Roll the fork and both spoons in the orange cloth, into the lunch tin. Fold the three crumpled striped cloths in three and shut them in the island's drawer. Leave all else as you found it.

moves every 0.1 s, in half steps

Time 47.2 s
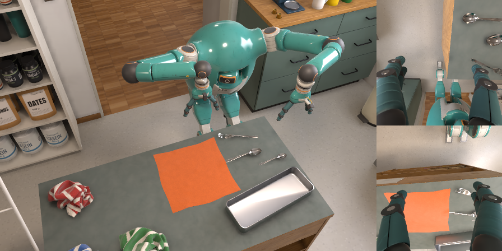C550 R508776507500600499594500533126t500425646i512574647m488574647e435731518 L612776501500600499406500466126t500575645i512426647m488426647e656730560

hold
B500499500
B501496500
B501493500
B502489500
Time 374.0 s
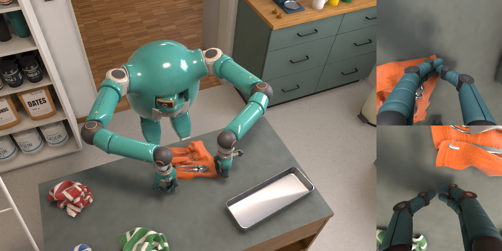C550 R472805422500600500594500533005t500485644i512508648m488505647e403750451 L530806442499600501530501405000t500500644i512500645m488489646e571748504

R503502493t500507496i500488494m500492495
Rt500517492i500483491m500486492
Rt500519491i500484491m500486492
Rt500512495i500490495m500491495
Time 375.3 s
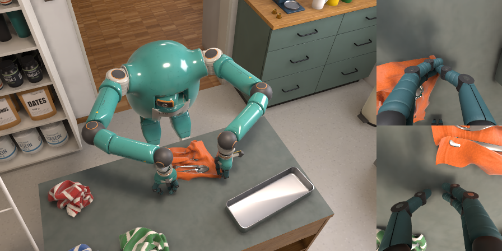C550 R472806421500600500594500533034t500469649i512521652m488520651e403750451 L530806441499600501530501405000t500500644i512499645m488489646e571748504

Rt500456496i500552495m500553496
Rt500476495m500537494
Rt500489496i500518494m500521494
Rt500495499m500508497
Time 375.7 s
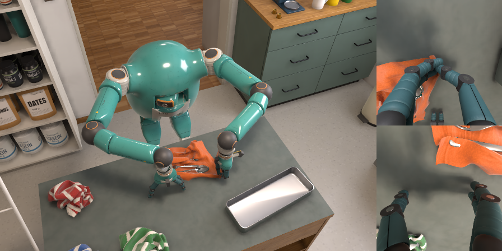C550 R472806421500600500594500533126t500427646i512571648m488570648e403750451 L530806441499600501530501405000t500500644i512499645m488489646e571748504

Rt500498500
Rt500498500
hold
Rt500501500i500499500m500499500
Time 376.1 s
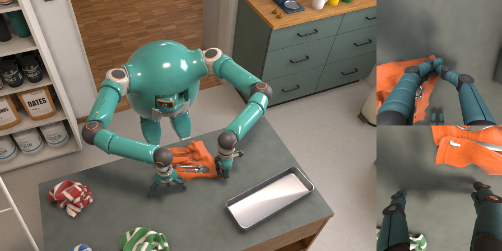C550 R472806421500600500594500533126t500424646i512574646m488574647e403750451 L530806441499600501530501405000t500500644i512499645m488489646e571748504

R503488504500490500500t500510500i500490500m500491500
R504470509500478500500t500512500i500488500m500488500
R505460515500470500500t500510499i500489500m500489500
R505462517500468498500t500508499i500489500m500489500
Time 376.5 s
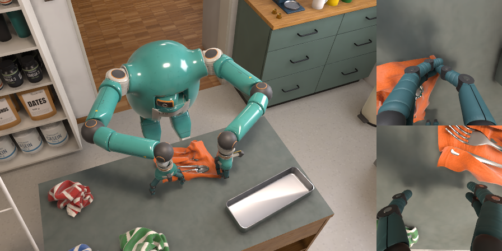C550 R473799424500600500587500549107t500437646i512561647m488561647e403748451 L530806441499600501530501405000t500500644i512499645m488489646e571748504

R503468518500468500500t500507500i500489500m500489500
R503474518500468500500t500506500i500489500m500489500e498482502
R506478521500468500500t500506500i500489500m500489500
R504484522500468500500t500507500i500488496m500489496
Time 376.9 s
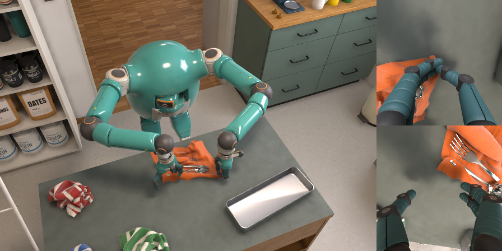C550 R474794428500600500573500568086t500445646i512548647m488548647e403744451 L530806441499600501530501405000t500500644i512499645m488489646e571748504

R504488522500468500500t500508500i500488492m500489492
R505488524500468500500t500509499i500487485m500487485
R505488526500468500500t500509497i500489487m500488487
R505490526500468500500t500509494i500490492m500489492
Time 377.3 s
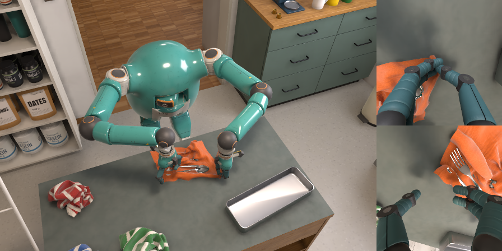C550 R474791434500600499554501584058t500455644i512531632m488531632e402744452 L530806441499600501530501405000t500500644i512499645m488489646e571748504

R505490526502468500500t500509490i500490497m500490497
R503490528502468500500t500513486i500494499m500494499
R503492528500468500500t500511490i500495500m500494500
R504494530500468500500t500508494i500496500m500496500e500490502
